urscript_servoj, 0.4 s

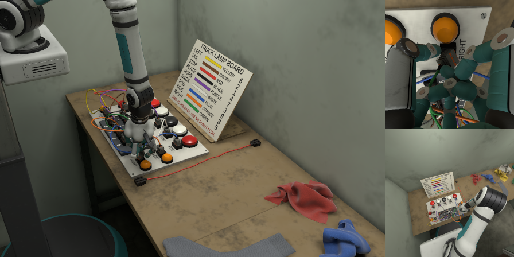R joints 48 53 119 25 17 164, 328 -246 60, 0 19 -98, -56 81 16, 28, tips 0 -34 147, 25 -10 108, -4 -6 133, -14 20 147, 20 6 93. Torso joints 876. Base. Camera -78 -1348 894, 42 73 -54, 87 -49 1
servoj([0.8303, 0.9304, 2.0814, 0.4395, 0.3012, 2.8552])
rq_move(210)
set_thumb([0.000, -0.034, 0.147])
set_index([0.025, -0.010, 0.108])
set_middle([-0.004, -0.006, 0.133])
set_ring([-0.014, 0.020, 0.147])
set_little([0.020, 0.006, 0.093])
set_torso([0.876])
set_base([0.000, 0.000, 0.0000])

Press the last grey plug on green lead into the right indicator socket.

servoj([0.8242, 0.9355, 2.0786, 0.4483, 0.2983, 2.8535])
rq_move(211)
set_thumb([0.000, -0.035, 0.147])
set_middle([-0.004, -0.005, 0.133])
set_ring([-0.015, 0.020, 0.147])
set_little([0.019, 0.007, 0.094])
